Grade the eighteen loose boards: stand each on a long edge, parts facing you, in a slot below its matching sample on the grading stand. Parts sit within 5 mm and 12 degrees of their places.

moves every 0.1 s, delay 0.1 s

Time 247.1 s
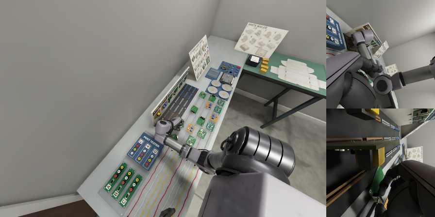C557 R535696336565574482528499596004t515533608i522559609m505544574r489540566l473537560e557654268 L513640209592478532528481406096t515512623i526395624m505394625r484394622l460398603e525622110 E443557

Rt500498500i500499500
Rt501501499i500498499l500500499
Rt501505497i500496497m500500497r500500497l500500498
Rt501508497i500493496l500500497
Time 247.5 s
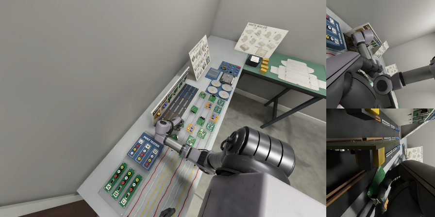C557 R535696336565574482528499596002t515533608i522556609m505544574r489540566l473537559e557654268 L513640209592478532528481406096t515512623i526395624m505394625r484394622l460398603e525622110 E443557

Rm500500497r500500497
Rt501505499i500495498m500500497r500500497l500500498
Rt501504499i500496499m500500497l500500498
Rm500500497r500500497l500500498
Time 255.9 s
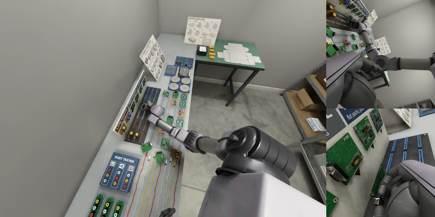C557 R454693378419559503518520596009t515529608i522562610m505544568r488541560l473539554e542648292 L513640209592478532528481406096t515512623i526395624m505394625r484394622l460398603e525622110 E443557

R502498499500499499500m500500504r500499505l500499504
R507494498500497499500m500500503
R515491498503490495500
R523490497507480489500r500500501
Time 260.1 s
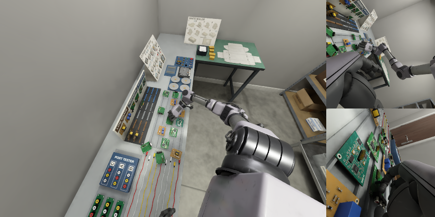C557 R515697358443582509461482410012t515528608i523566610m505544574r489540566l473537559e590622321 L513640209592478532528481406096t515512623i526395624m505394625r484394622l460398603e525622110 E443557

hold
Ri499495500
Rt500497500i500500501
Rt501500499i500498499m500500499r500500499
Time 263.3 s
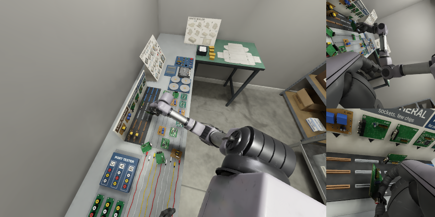C557 R482682355493596475435515575004t515533608i522558609m505545562r488543555l472540551e564646299 L513640209592478532528481406096t515512623i526395624m505394625r484394622l460398603e525622110 E443557

R468504496500536523500
R468504496499536522500
R467504497499536522500
R467504498500534521500
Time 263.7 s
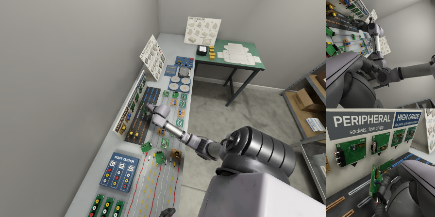C557 R467683355452587489481502598004t515533608i522558609m505545562r488543555l472540551e556652281 L513640209592478532528481406096t515512623i526395624m505394625r484394622l460398603e525622110 E443557

R470504498500533521500
R475504498500530519500
R481504498499526516500
R488503499500518512500
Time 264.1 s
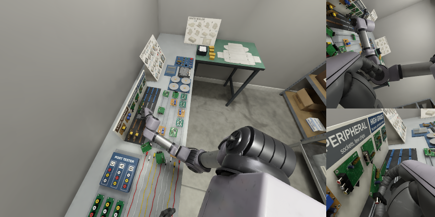C557 R452683355428566522533505594004t515533608i522558609m505545562r488543555l472540551e539652267 L513640209592478532528481406096t515512623i526395624m505394625r484394622l460398603e525622110 E443557

R495501500500509506500
hold
R500500501500500500500
R500500500
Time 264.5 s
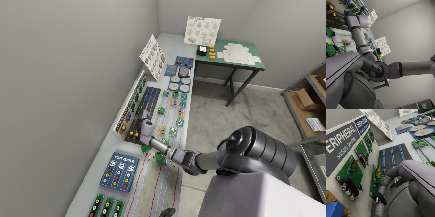C557 R450684355426561530544508590004t515533608i522558609m505545562r488543555l472540551e537652267 L513640209592478532528481406096t515512623i526395624m505394625r484394622l460398603e525622110 E443557

R498504501498499500500
R493512503493498500500
R492516504493497500500
R496515503496498500500
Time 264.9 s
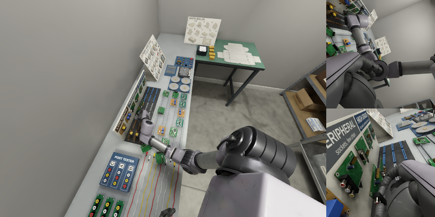C557 R449686356426562526542513590004t515533608i522558609m505545562r488543555l472540551e535651269 L513640209592478532528481406096t515512623i526395624m505394625r484394622l460398603e525622110 E443557

R499513499
R499509497
R499507498498500500500
R500504501494500501500
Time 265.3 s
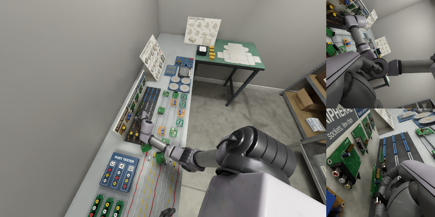C557 R447692356425563523541516590004t515533608i522558609m505545562r488543555l472540551e535651270 L513640209592478532528481406096t515512623i526395624m505394625r484394622l460398603e525622110 E443557

R500502502493500501500
hold
hold
hold
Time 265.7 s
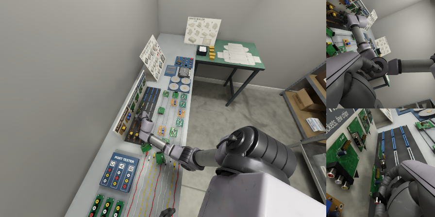C557 R447693356425563518540523589004t515533608i522558609m505545562r488543555l472540551e534651271 L513640209592478532528481406096t515512623i526395624m505394625r484394622l460398603e525622110 E443557

Rt501504499i500496498
Rt500499500i500499500
Ri500501500
Rt500499500
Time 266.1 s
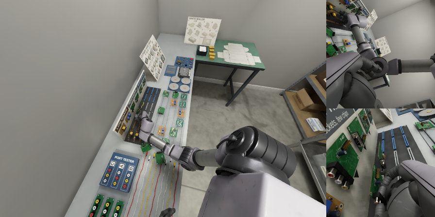C557 R447693356425563518540523589005t515532608i522558609m505545562r488543555l472540551e534651271 L513640209592478532528481406096t515512623i526395624m505394625r484394622l460398603e525622110 E443557

Rt500499500i500502500
hold
Rt500497500i500503500
Rt500498500i500503500m500500502r500499502l500499501
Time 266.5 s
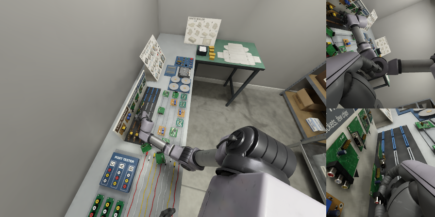C557 R447693356425563518540523589008t515530608i522561609m505545562r488543555l472540551e534651271 L513640209592478532528481406096t515512623i526395624m505394625r484394622l460398603e525622110 E443557

Rm500499505r500499505l500499504
Rm500500506r500497506l500499504
R505500499i500501500m500500506r500498507l500499505
R513500498m500500506l500499504
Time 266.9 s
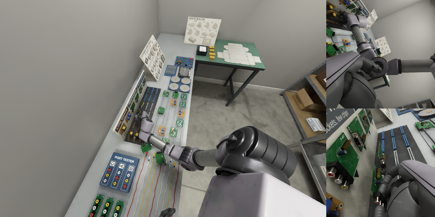C557 R448693356425563518540523589010t515529608i522563609m505544569r489540562l473539555e535651271 L513640209592478532528481406096t515512623i526395624m505394625r484394622l460398603e525622110 E443557

R520496495502496498500t501500501m500499505r500500503l500499504
R522490492505487494500r500500502
R523488489508478490500
R525488485511471486500
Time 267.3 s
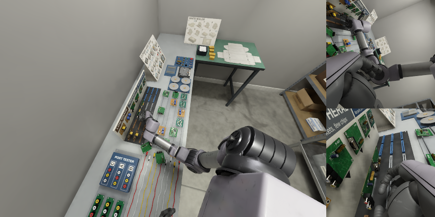C557 R456690353427567511529516594010t516529609i522564609m505543574r489540566l473538559e542652269 L513640209592478532528481406096t515512623i526395624m505394625r484394622l460398603e525622110 E443557

R525491483513467484500
R525493481514465484500
R525495480514465484500
R526495479514465483500
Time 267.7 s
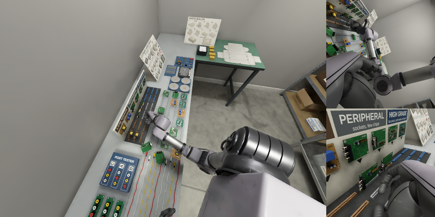C557 R469687343447584492475493596010t516529609i522564609m505543574r489540566l473538559e562653268 L513640209592478532528481406096t515512623i526395624m505394625r484394622l460398603e525622110 E443557

R525496479513465483500
R525497479514464483500
R524497480514465484500
R525498478514465485500
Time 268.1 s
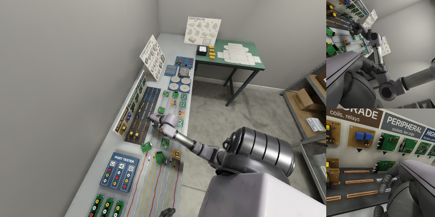C557 R480686335471595491432487572010t516529609i522564609m505543574r489540566l473538559e572652271 L513640209592478532528481406096t515512623i526395624m505394625r484394622l460398603e525622110 E443557

R524499479515466491500
R524499480517465499500
R524500480518465505500
R525500480518464508500
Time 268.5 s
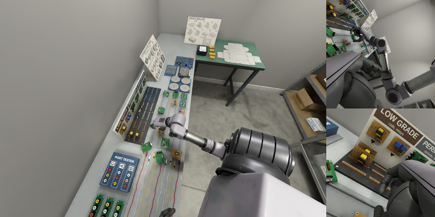C557 R490685326482598504405481524010t516529609i522564609m505543574r489540566l473538559e587647274 L513640209592478532528481406096t515512623i526395624m505394625r484394622l460398603e525622110 E443557

R524500481518464509500
R522501483518465508500
R521502484518465508500
R520502484517465508500
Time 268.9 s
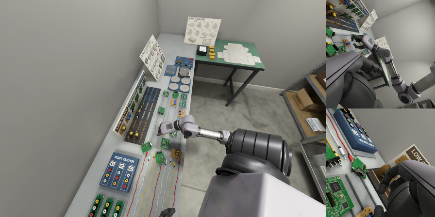C557 R500685317464592517410471466010t516529609i522564609m505543574r489540566l473538559e609632286 L513640209592478532528481406096t515512623i526395624m505394625r484394622l460398603e525622110 E443557

R519502487517466508500
R517502489517467507500
R514503490516468507500
R510504493515470507500
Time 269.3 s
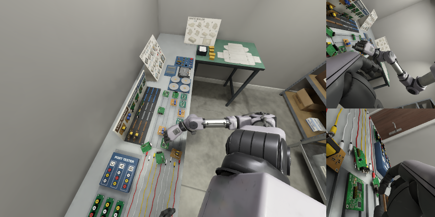C557 R507685311445582516444478420010t516529609i522564609m505543574r489540566l473538559e616614304 L513640209592478532528481406096t515512623i526395624m505394625r484394622l460398603e525622110 E443557

R505503498511478505500
R502502500505489502500
hold
hold
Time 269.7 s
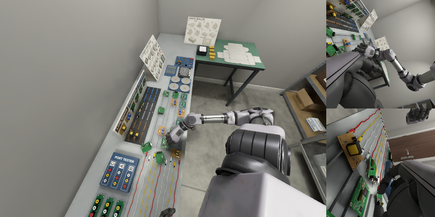C557 R509685309436576511468486406010t516529609i522564609m505543574r489540566l473538559e614612309 L513640209592478532528481406096t515512623i526395624m505394625r484394622l460398603e525622110 E443557

R500500501
R498505497t500497500i501504500
R494514490t500493500i501507500
R492519486t500494500
R494519489i500503500
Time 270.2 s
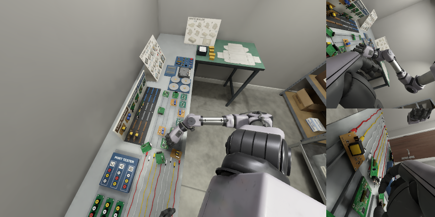C557 R508688307436576511468486406015t516526609i523568609m505543574r489540566l473538559e613618303 L513640209592478532528481406096t515512623i526395624m505394625r484394622l460398603e525622110 E443557

R498515496
R500513499
R500508500
R500503500
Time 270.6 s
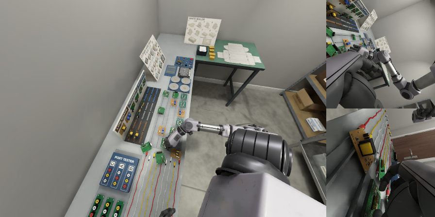C557 R506696304436576511468486406020t516522609i523571610m505543574r489540566l473538559e610628293 L513640209592478532528481406096t515512623i526395624m505394625r484394622l460398603e525622110 E443557

hold
hold
hold
Rt500504500i500497500
Rt500505500i500495500
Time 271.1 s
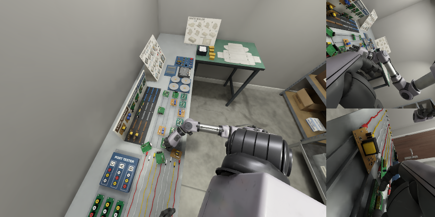C557 R506696304436576511468486406019t516523609i523570610m505543574r489540566l473538559e610628293 L513640209592478532528481406096t515512623i526395624m505394625r484394622l460398603e525622110 E443557

hold
Ri500495500
Ri500495500
Rt500501500i500495500
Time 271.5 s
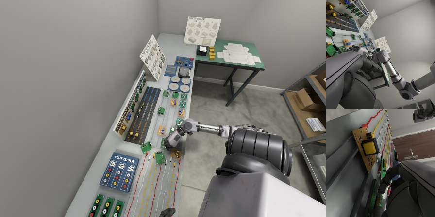C557 R506696304436576511468486406011t516528609i522563610m505543574r489540566l473538559e610628293 L513640209592478532528481406096t515512623i526395624m505394625r484394622l460398603e525622110 E443557

Rt500502500i500495500
Rt500500499i500499499
Rt501505497i500496497m500500499r500500498l500500499
Rt501509496i499492495m500500497r500500497l500500497
Rt501510496i499491495r500500497
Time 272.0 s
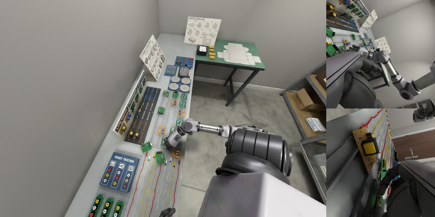C557 R506696304436576511468486406010t516527608i522562609m505543574r489540565l473538559e610628293 L513640209592478532528481406096t515512623i526395624m505394625r484394622l460398603e525622110 E443557

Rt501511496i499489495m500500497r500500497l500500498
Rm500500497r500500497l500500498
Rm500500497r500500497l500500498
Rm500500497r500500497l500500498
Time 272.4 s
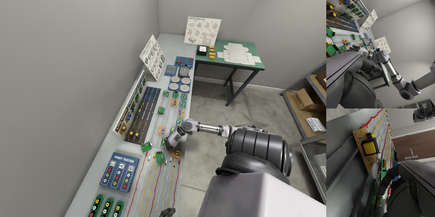C557 R506696304436576511468486406010t515527609i522561610m505543570r489540561l473538556e610628293 L513640209592478532528481406096t515512623i526395624m505394625r484394622l460398603e525622110 E443557

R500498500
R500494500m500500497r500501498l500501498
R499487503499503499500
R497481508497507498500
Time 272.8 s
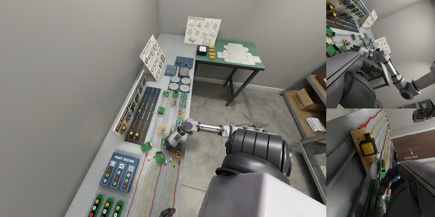C557 R506694304437577511467486407010t515527609i522561610m505543565r488541558l473538553e611626295 L513640209592478532528481406096t515512623i526395624m505394625r484394622l460398603e525622110 E443557

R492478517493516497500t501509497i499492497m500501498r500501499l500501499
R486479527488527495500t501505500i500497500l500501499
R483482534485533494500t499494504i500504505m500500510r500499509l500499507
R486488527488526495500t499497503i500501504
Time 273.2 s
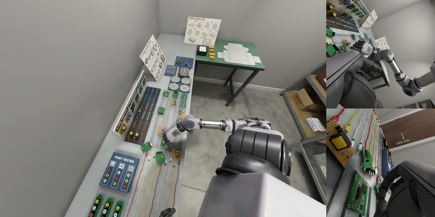C557 R503686312444581517445480419000t516539605i521550605m505544563r488542557l472539552e612621301 L513640209592478532528481406096t515512623i526395624m505394625r484394622l460398603e525622110 E443557

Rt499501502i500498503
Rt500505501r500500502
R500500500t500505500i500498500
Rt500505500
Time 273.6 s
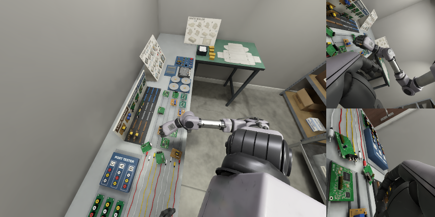C557 R500684319453586520427475436000t515538608i521550610m505544574r489540566l473538559e611622301 L513640209592478532528481406096t515512623i526395624m505394625r484394622l460398603e525622110 E443557

R500499500t500501499i500499499
R504493496503494501500t500496499i500503499
R509487492506487503500t500489500i501512500
R515494488508481504500t500485501i502518500
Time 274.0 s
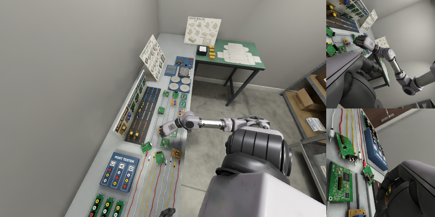C557 R500682318451585520430475433000t515539608i521551610m505544574r489540566l473538559e612619303 L513640209592478532528481406096t515512623i526395624m505394625r484394622l460398603e525622110 E443557

R518506484510477505500t500487501i501515500
R517514483510477505500t500492501
R514516486509479505500t500497499
R508511492506486503500i500501500
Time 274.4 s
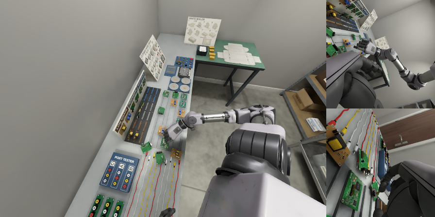C557 R507683312440579515456483412018t515523609i523569610m505544574r489540566l473538559e614609311 L513640209592478532528481406096t515512623i526395624m505394625r484394622l460398603e525622110 E443557

hold
hold
hold
hold
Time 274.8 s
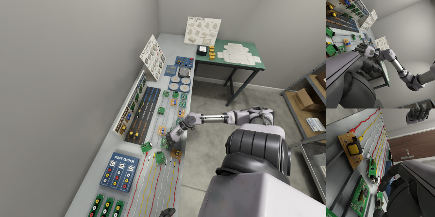C557 R509685309436576511467486406019t515523608i523570610m505544574r489540566l473538559e614612310 L513640209592478532528481406096t515512623i526395624m505394625r484394622l460398603e525622110 E443557

R495509493
R492518487500501500500
R492520486
R496518493
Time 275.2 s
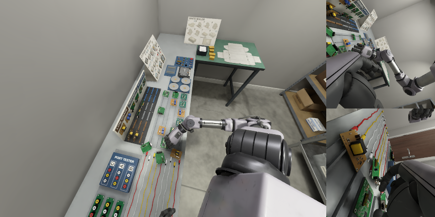C557 R506692305436576511467486407019t515523608i523570610m505544574r489540566l473538559e612623298 L513640209592478532528481406096t515512623i526395624m505394625r484394622l460398603e525622111 E443557

R499513499
R500510500
R500506500
hold
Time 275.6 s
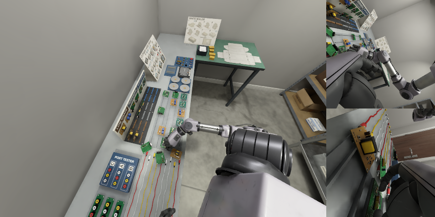C557 R506696305436576511467486407019t515523608i523570610m505544574r489540566l473538559e610628293 L513640209592478532528481406096t515512623i526395624m505394625r484394622l460398603e525622110 E443557

hold
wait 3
Rt500503500i499496500
Rt500505500i499495500
Ri499495500
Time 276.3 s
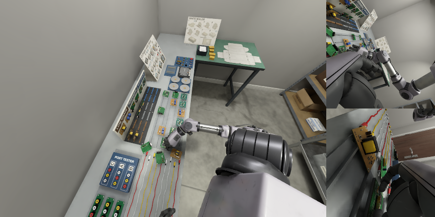C557 R506696305436576512467486407017t515524608i523568610m505544574r489540566l473538559e609628293 L513640209592478532528481406096t515512623i526395624m505394625r484394622l460398603e525622110 E443557

Ri499495500
Ri499495500
Rt500501500i499495500
Rt500498500i500499499
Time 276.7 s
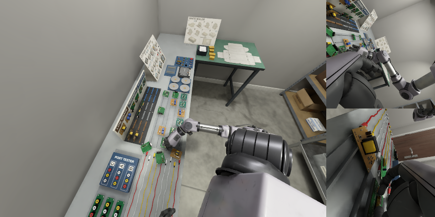C557 R506696305436576512467486407011t515527608i522562610m505544574r489540566l473538559e609628293 L513640209592478532528481406096t515512623i526395624m505394625r484394622l460398603e525622110 E443557

Rt501502499i500497498m500500499r500500499
Rt501507497i499494496m500500497r500500497l500500497
Rt501510496i499491495
Rm500500497r500500497
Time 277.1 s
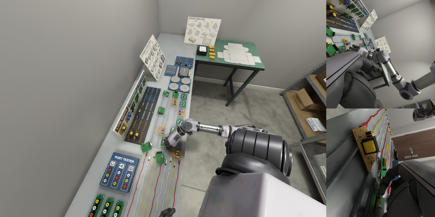C557 R506696305437576512467486407011t515527608i522561609m505544572r489540564l473538557e609628293 L513640209592478532528481406096t515512623i526395624m505394625r484394622l460398603e525622110 E443557

Rt501511496i499489495m500500497r500500497l500500498
Rm500500497l500500498
Rt502511496m500500497r500500497l500500498
hold
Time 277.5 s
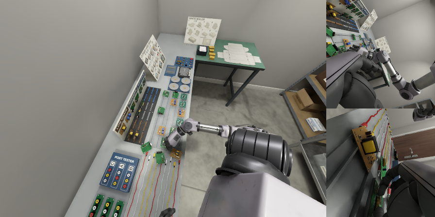C557 R506696305436576511467486407010t515527609i522561610m505544567r489540560l473538554e609628293 L513640209592478532528481406096t515512623i526395624m505394625r484394622l460398603e525622110 E443557

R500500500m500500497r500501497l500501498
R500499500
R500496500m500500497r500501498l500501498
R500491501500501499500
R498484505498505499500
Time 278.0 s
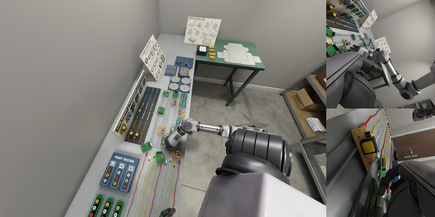C557 R506695305437576512467486407010t515527609i522561610m505544565r488541557l473539552e610627294 L513640209592478532528481406096t515512623i526395624m505394625r484394622l460398603e525622110 E443557

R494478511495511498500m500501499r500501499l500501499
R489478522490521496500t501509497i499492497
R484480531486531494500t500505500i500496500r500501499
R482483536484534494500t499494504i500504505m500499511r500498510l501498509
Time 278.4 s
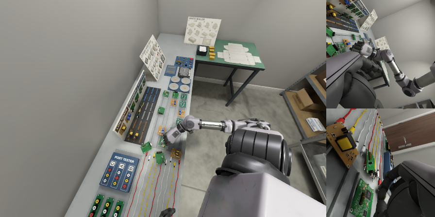C557 R503687310442580516450481416000t517537605i521550605m505545563r488542556l472540551e612621300 L513640209592478532528481406096t515512623i526395624m505394625r484394622l460398603e525622110 E443557

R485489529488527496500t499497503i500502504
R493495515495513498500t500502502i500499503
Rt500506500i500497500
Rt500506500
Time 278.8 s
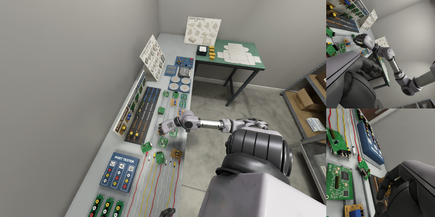C557 R498683322455587520422473443000t516536608i521552610m505544573r489540565l473538560e610623301 L513640209592478532528481406096t515512623i526395624m505394625r484394622l460398603e525622110 E443557

Rt500505500
R500499500t500501499i500498499
R504493496503494501500t500497499i500501499
R510485490507486503500t500490501i501510500
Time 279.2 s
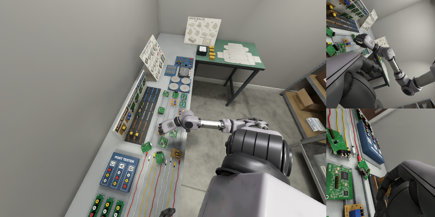C557 R499682322455587521423473442000t515540609i521551610m505544574r489540566l473538560e611623301 L513640209592478532528481406096t515512623i526395624m505394625r484394622l460398603e525622110 E443557

R515492485509479504500t500485500i501518500
R519506480511475505500t500486501i502517500
R518517478512473506500
R516520481511474505500t500496499
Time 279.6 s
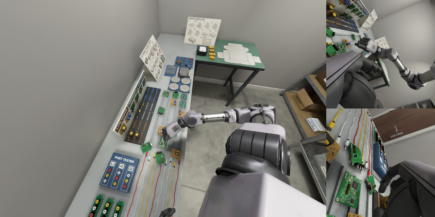C557 R505681314443580517448481417017t515524609i523569609m505544574r489540566l473538560e614609312 L513640209592478532528481406096t515512623i526395624m505394625r484394622l460398603e525622110 E443557

R509514489507483503500t500499499
R504506496
hold
hold
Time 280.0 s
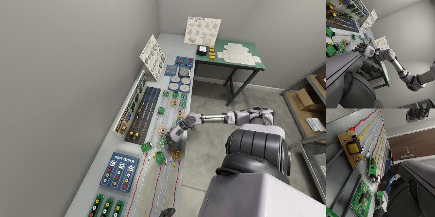C557 R508686310437576512466487407020t515523608i523571609m505544574r489540566l473538560e614612309 L513640209592478532528481406096t515512623i526395624m505394625r484394622l460398603e525622110 E443557

R494510494501503507500
R489519488502507513500
R489522487502507511500
R492520493502504507500
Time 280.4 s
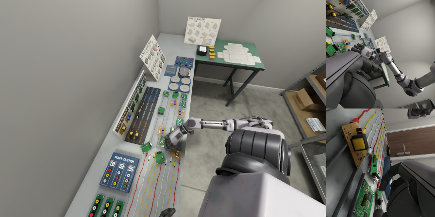C557 R505691307429568517462484409020t515523608i523571609m505544574r489540566l473538560e614619301 L513640209592478532528481406096t515512623i526395624m505394625r484394622l460398603e525622111 E443557

R494516499501502504500
R497512500
R499506500
hold
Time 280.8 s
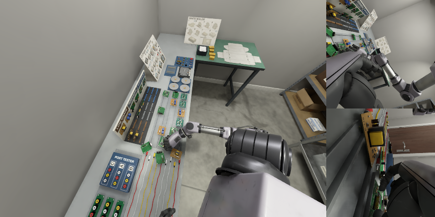C557 R503697306426564520461483410020t515523608i523571609m505544574r489540566l473538560e611628290 L513640209592478532528481406096t515512623i526395624m505394625r484394622l460398603e525622110 E443557

hold
Rt500502500i500499500
Rt500505500i499495500
hold
Ri499495500
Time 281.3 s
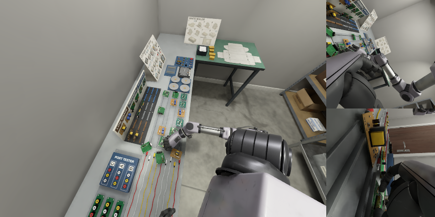C557 R503697306426565520460483410014t515526608i523567609m505544574r489540566l473538560e611628290 L513640209592478532528481406096t515512623i526395624m505394625r484394622l460398603e525622110 E443557

Ri499495500
Rt500501500i499495500
Rt500502500i500495500
Rt500499500i500499500
